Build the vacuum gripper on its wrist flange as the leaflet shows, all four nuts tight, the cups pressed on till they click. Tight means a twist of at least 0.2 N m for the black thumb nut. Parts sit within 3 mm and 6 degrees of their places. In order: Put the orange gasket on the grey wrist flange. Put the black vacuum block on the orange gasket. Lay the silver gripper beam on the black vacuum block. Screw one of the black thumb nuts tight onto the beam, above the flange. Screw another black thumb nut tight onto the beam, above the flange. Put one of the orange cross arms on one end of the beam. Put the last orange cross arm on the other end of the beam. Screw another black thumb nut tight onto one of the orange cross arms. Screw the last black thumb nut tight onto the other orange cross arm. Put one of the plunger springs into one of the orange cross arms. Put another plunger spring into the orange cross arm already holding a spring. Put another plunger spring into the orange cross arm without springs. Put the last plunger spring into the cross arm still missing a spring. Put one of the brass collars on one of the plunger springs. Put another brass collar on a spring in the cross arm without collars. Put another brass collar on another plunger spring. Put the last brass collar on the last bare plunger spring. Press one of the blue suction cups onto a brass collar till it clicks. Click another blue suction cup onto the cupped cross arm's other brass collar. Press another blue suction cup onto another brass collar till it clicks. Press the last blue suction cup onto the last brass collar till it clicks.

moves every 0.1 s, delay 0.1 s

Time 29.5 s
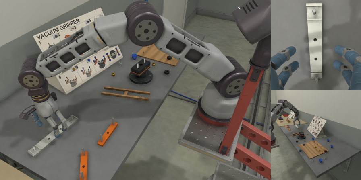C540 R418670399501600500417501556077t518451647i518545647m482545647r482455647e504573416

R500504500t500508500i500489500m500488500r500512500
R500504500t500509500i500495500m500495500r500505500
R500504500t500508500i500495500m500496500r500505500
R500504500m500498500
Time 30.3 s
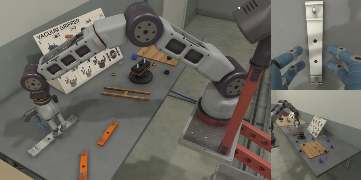C540 R418674399500600500417500556050t518466647i518532647m482532647r482468647e504574416

R500504500t500504499i500496499m500496499r500504499
R500504500t500501500i500504500m500503500r500496500
R500508500i500503500r500497500
R500515500
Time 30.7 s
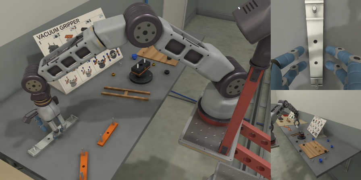C540 R418675399500600500417500556044t518469646i518529646m482529646r482471646e503574416

R500517500
R500512500
R500506500
hold
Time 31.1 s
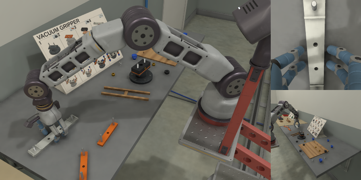C540 R418681399500600500417500556046t518469646i518531646m482531646r482469646e502576415

hold
Rt500503500i500497500m500497500r500503500
Rt500504500i500496500m500495500r500504500
Rt500504500i500496500
Rt500504500i500496500m500496500r500504500
Rt500504500i500496500m500496500r500504500
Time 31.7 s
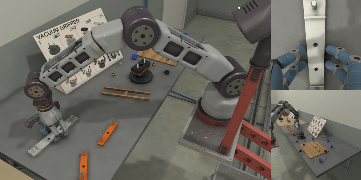C540 R419681399500600500417500556041t518472646i518529646m482528646r482471646e502577415

Rt500504500i500496500m500496500r500504500
Rt500504500i500496500m500496500r500504500
Rt500499500i500496500m500501500r500504500
Rt500501500i500499500m500499500r500499500
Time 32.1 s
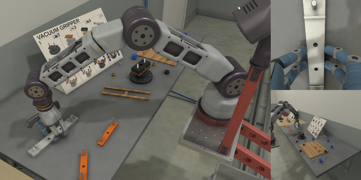C540 R418681399500600500417500556032t518476646i518524646m482524646r482476646e502577415

Rt500505498i500493498m500492498r500506498
Rt500511497i500486496m500485496r500513496
Rt500514496i500481494m500481494r500518495
Ri500482494r500517495
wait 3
R500500500
R500499500
R500495500
R500490500
R500484500
R499480500
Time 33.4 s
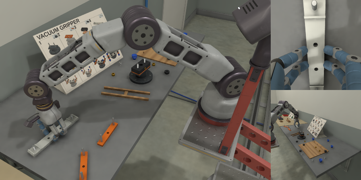C540 R419680399500600500417500556031t518477646i518524646m482524646r482477646e502576415

R499478500
R500481500
R501487500
hold
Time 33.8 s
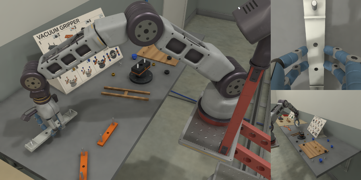C540 R418672399500600500417500556031t518477646i518524646m482524646r482477646e504573416

R500498500
hold
hold
R506497506
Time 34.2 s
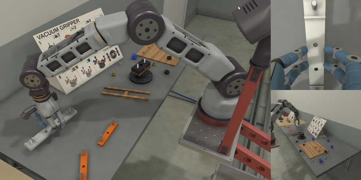C540 R419670399500600500417500556031t518477646i518524646m482524646r482477646e505572416

R514493514
R525488524
R533486532
R539483537
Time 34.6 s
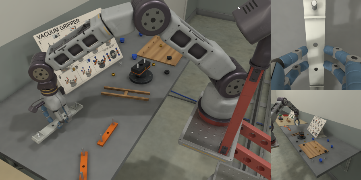C540 R424668405500600500417500556031t518477646i518524646m482524646r482477646e509566419

R541483539500501499500
R541483539
R541484540
R542484540
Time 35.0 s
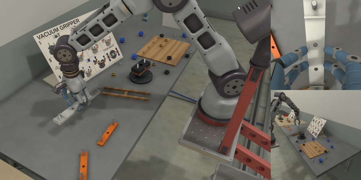C540 R443661423500600500418500557031t518477646i518523646m482523646r482477646e523552427

R542485541
R542487541500501500500
R542489541
R543490541
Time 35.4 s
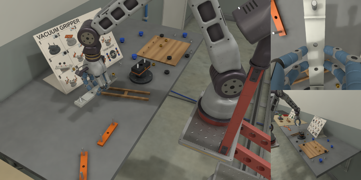C540 R458656438499600499418500557031t518477646i518523646m482523646r482477646e538542435

R543491541
R543493541501501499500
R542495541
R543496541
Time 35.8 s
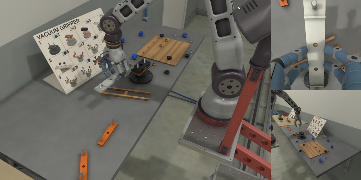C540 R477652456499600499418500558031t518477646i518523646m482523646r482477646e553536440

R543497542
R543498542
R542499542
R541499540500501499500
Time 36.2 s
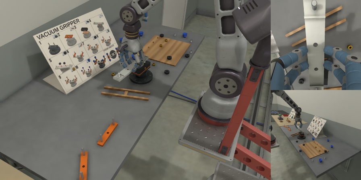C540 R497651476499600499419500558031t518477646i518523646m482523646r482477646e564532443

R538499537
R529499529
R520500520
R510500510
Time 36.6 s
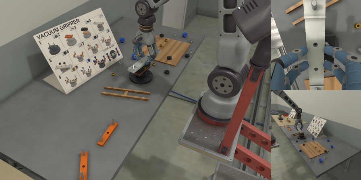C540 R510651489500600499419500559031t518477646i518523646m482523646r482477646e571531445

hold
hold
hold
hold
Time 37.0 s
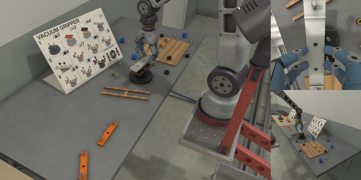C540 R513651491500600499419500559031t518477646i518523646m482523646r482477646e572531445

R493501505
R486503509
R483504511
R485504510
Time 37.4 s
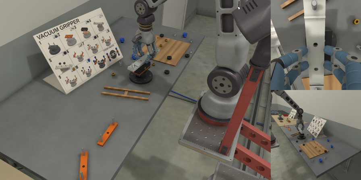C540 R509652494500600499419501559031t518477646i518523646m482523646r482477646e569532447

R491505507
R497506503
R500504500
R500504500
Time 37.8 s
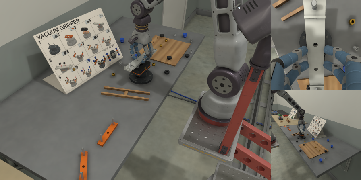C540 R506654496500600499419501559031t518477646i518523646m482523646r482477646e564534451

R500503500
R500505500
R500506499
R500508500
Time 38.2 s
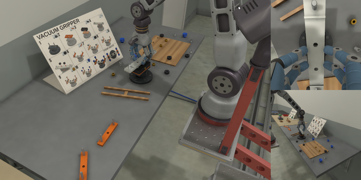C540 R506657496500600499419500559031t518477646i518523646m482523646r482477646e563534452

R500508500
R500508500
R500506500
R500504500
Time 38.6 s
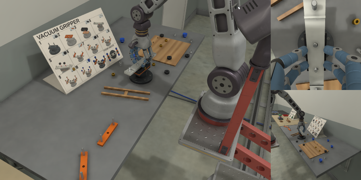C540 R506660496500600499419501559031t518477646i518523646m482523646r482477646e562535453

R500502500
hold
hold
R500500500500499500500t500509497i500487496m500486496r500513496
Rt500503499i500495499m500495499r500504499
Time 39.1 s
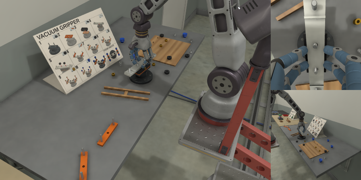C540 R506661496500600499419501559031t518477646i518523646m482523646r482477646e561535454

Rt500499500i500501500m500501500r500499500
R500500500500501500500
R500499500i500501500m500501500
R500496500500500500500t500499500i500501500m500501500r500499500
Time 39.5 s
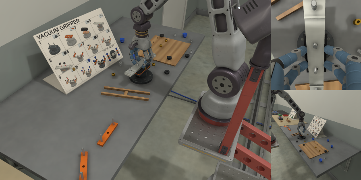C540 R506661496500600500419500559034t518475647i518525646m482525646r482475646e561535454

R504489501500496500500t500497500i500503500m500503500r500497500
R510483503500490500500t500495500i500504500m500504500r500496500
R522478506500478500500t500496500
R533477508500466500500t500498500
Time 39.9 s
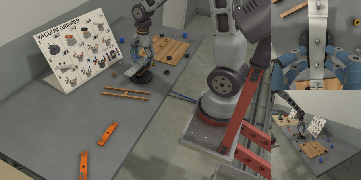C540 R508657496500600500415500553039t518472647i518527646m482527646r482473646e564534452

R540484509500459500500i500501500m500501500
R540496509500456500500r500499500
R538514509500454499500
R535528509501454499500
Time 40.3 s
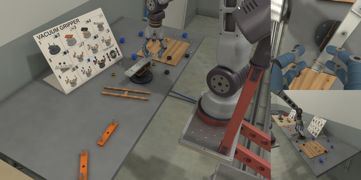C540 R523651500499600499400499501043t518470647i518529646m482529647r482471646e575531446

R532536508501457499500
R529535506500461499500
R521528505500470499500
R514519503500479500500
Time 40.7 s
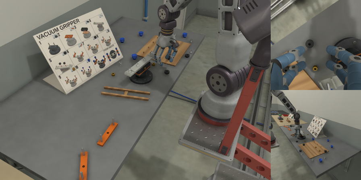C540 R537664504500600499419500442043t518470647i518529646m482529647r482470646e574532452

R507510502501489500500
hold
hold
R500499499500500500500
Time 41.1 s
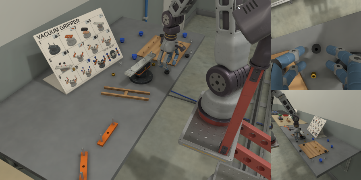C540 R540670505500600500432500427043t518470647i518529646m482529647r482470646e573533456

hold
R500500500
R500501500t500502500i500499500m500498500r500501500
R500506500t500505500i500495500m500495500r500504500
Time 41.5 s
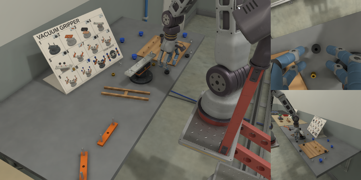C540 R540669505500600500432500427043t518470647i518529646m482529647r482470646e573533456

R500512499t500505500
R500515499t500505500i500495500m500495500r500504500
R500514499t500505500i500495500m500495500r500504500
R500513500t500505500i500495500m500495500r500504500
